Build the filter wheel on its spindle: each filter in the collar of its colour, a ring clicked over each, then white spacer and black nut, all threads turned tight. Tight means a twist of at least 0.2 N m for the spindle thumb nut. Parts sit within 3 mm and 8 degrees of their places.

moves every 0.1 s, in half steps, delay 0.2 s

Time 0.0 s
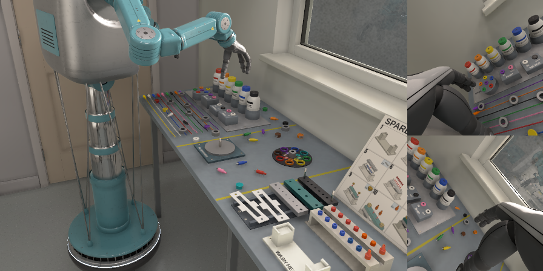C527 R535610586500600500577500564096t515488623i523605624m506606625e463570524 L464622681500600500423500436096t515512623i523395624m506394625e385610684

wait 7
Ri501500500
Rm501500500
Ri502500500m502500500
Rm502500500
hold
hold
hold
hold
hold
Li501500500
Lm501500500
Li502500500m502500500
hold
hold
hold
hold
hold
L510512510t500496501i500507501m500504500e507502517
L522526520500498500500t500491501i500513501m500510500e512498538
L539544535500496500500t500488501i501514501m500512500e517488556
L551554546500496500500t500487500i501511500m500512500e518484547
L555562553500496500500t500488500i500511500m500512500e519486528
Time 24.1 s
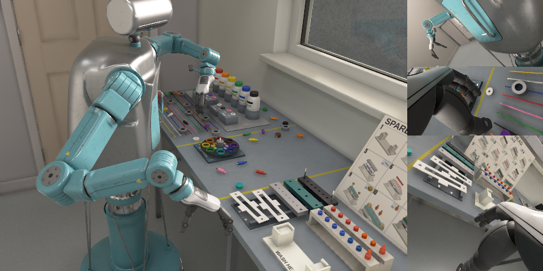C527 R507671441500600500600500500096t515488623i523606624m506606625e415642450 L505659620503600498521501598044t515482625i524424625m507424626e466607698

L436502587500500503500
L433500585500500503500e394462487
L430500583e394468480
L428502579
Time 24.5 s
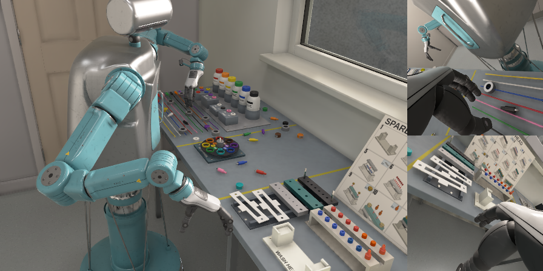C527 R507671441500600500600500500096t515488623i523606624m506606625e415642450 L492659639502600499521500598044t515482625i524424625m507424626e442597701

L426506578
L424514577502502504500
R500500500 L427524573
L434542566
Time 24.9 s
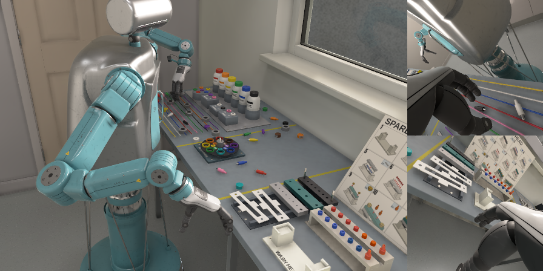C527 R507671441500600500600500500096t515488623i523606624m506606625e415642450 L477659656502600499521500598044t515482625i524424625m507424626e421590695

L444558559
L464562538
L482554519
L494532505
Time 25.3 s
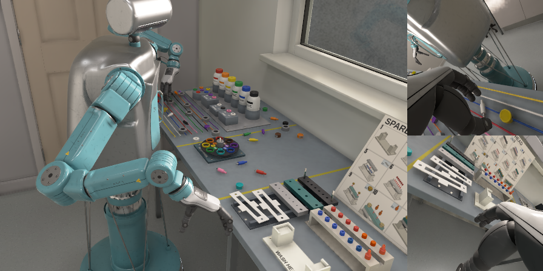C527 R507671441500600500600500500096t515488623i523606624m506606625e415642450 L464668671501600499522500598044t515482625i524424625m507424626e411586691

hold
hold
hold
L503520500t500494500i500505500m500506500e504512505
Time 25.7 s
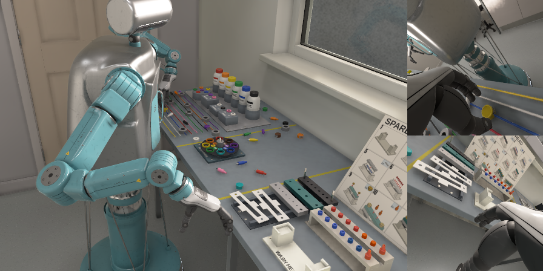C527 R507671441500600500600500500096t515488623i523606624m506606625e415642450 L461675673500600500522500598044t515482625i524424625m507424626e413587692

L501538498
L500536500t500494500i500505500m500506500
L500522500t500495500i500505500m500506500
Lt500495500i500505500m500506500
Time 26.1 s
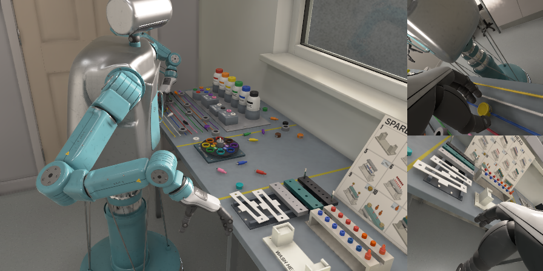C527 R507671441500600500600500500096t515488623i523606624m506606625e415642450 L461680673500600500522500598034t515478625i524428625m507429626e414589693

Lt500495500i500505500m500506500
Lt500495500i500505500m500506499
Lt500495500i500505500m500506499
Lt499500499i500505500m500501499
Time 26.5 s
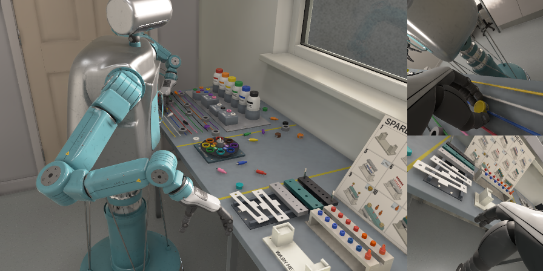C527 R507671441500600500600500500096t515488623i523606624m506606625e415642450 L461682673500600500522500598023t516472625i524434625m507436626e416590693

Li499505500
Lt500493499i499501500m500503499
Lt501488498i499502499m500505499
Lt502487498
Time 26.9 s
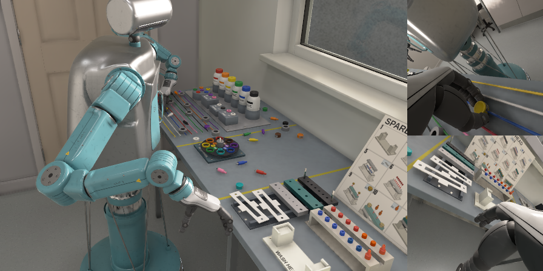C527 R507671441500600500600500500096t515488623i523606624m506606625e415642450 L461682673500600500522500598021t515473624i524439626m507437625e416590693

Lt501489497i499504498m499506498
hold
L501492498
L505474496t500491498
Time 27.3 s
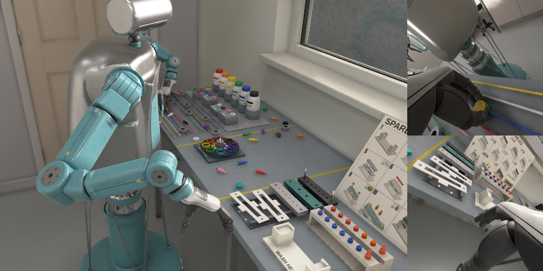C527 R507671441500600500600500500096t515488623i523606624m506606625e415642450 L461682673500600500522500598018t516470625i524437625m506437626e416590693

L524464483500496500500
L553464459500490500500
L576474443500486500500
L585484438499484502500
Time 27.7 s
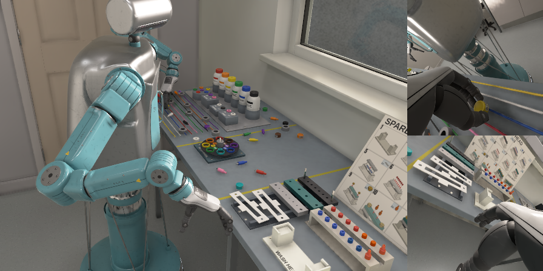C527 R507671441500600500600500500096t515488623i523606624m506606625e415642450 L465676670500600500520500598019t516471625i523437625m506437626e415589693

L584492436500482500500t500489497
L580496431498482499500t500488497i500505499m500507498
L576496426498484499500t500486496i500506499m500507497
L571496423500484500500
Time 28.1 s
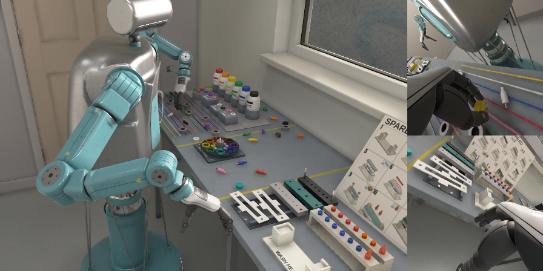C527 R507671441500600500600500500096t515488623i523606624m506606625e415642450 L482673657500600501508499600018t516471625i523437625m506437626e425593697

L565496418500482500500
L557496411498480499500
L551496406498480499500
L543496403500482497500
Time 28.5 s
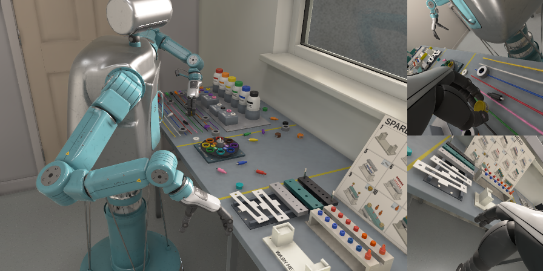C527 R507671441500600500600500500096t515488623i523606624m506606625e415642450 L496672640499600501496499600018t515470625i524438626m506437626e441599701

L537496402501482498500
L533496401500482500500
L528496397498480499500e599532474
L522496396498480499500
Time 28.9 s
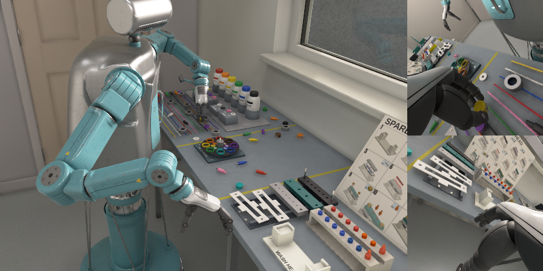C527 R507671441500600500600500500096t515488623i523606624m506606625e415642450 L504672619500600501484499599018t515470625i524438626m506437626e459606699

L518496398498482499500
L513496397499482502500
L510496395500482500500
L508496394498482499500
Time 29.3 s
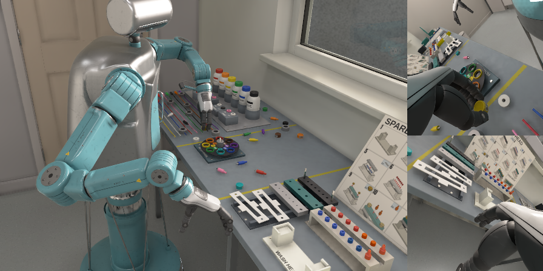C527 R507671441500600500600500500096t515488623i523606624m506606625e415642450 L508671598500600501471499596018t515470625i524438626m506437626e481614691

L505498406498484499500
L502500428498488499500
L502502455500492500500e532514454
L499502480e515502481
